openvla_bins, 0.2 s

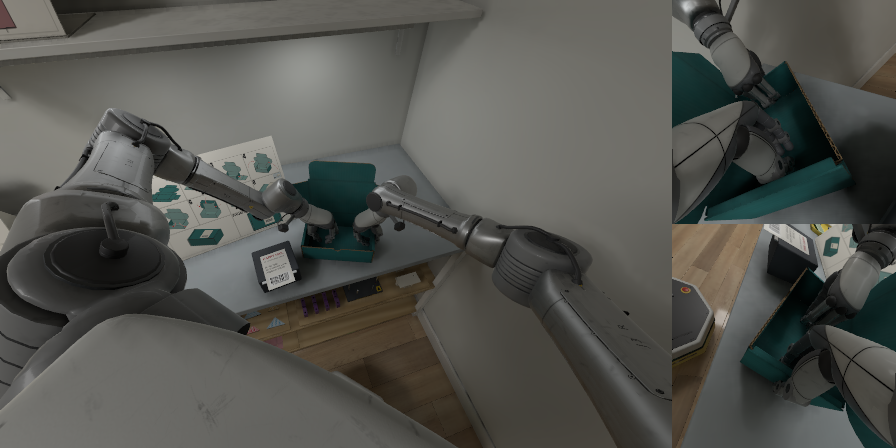R 117 58 829, 27 60 75, -96 9 27, 6, tips 17 38 134, 24 60 134, 6 60 133, -11 46 57. L -44 52 847, 2 62 78, -100 5 -2, 9, tips 17 -39 133, 25 -63 135, 6 -65 135, -11 -44 69. Base. Head 28 52. Camera 717, 0 -62 -79

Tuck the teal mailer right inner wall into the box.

127 127 127 130 128 126 18 128 121 130 128 130 129 128 130 129 128 128 128 128 128 128 128 128 128 34 128 128 128 128 128 128 128 128 128 128 128 128 128 128 128 128 128
